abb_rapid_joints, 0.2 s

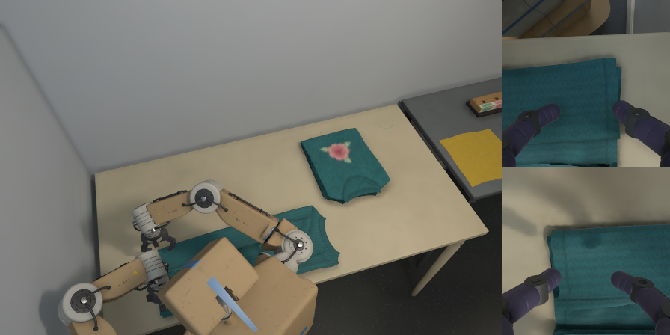R joints 113 -9 -124 64 -64 34 -73, 462 -69 67, 0 0 -100, -53 -85 0, 46, tips 0 -31 146, 0 31 147. L joints 117 -6 -108 105 -65 18 79, 307 29 67, 0 0 -100, 53 85 0, 47, tips 0 32 146, 0 -32 146. Torso joints 403. Base. Camera -240 166 1409, 42 -44 -80, -74 -67 -3
T_ROB_R: MoveAbsJ [113.4,-9.0,-124.3,63.9,-63.9,33.9,-73.1], vmax, fine, tool0;
T_ROB_R: g_MoveTo 45.5;
T_ROB_R: Set_thumb [0.0,-31.4,146.1];
T_ROB_R: Set_index [0.0,30.7,146.6];
T_ROB_L: MoveAbsJ [116.8,-6.1,-107.7,104.5,-64.6,17.9,78.7], vmax, fine, tool0;
T_ROB_L: g_MoveTo 47.4;
T_ROB_L: Set_thumb [0.0,32.3,145.9];
T_ROB_L: Set_index [0.0,-31.7,146.3];
Set_torso [403.3];
Set_base [0.0,0.0,0.0];

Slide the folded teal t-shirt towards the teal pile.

T_ROB_R: MoveAbsJ [110.8,-9.1,-124.9,63.7,-62.5,31.7,-72.6], vmax, fine, tool0;
T_ROB_R: g_MoveTo 45.4;
T_ROB_R: Set_thumb [0.0,-30.9,146.1];
T_ROB_R: Set_index [0.0,30.4,146.6];
T_ROB_L: MoveAbsJ [114.2,-6.8,-109.5,104.0,-63.7,15.1,78.5], vmax, fine, tool0;
T_ROB_L: g_MoveTo 47.1;
T_ROB_L: Set_thumb [0.0,32.9,145.8];
T_ROB_L: Set_index [0.0,-31.8,146.2];
Set_base [0.0,0.1,0.0];
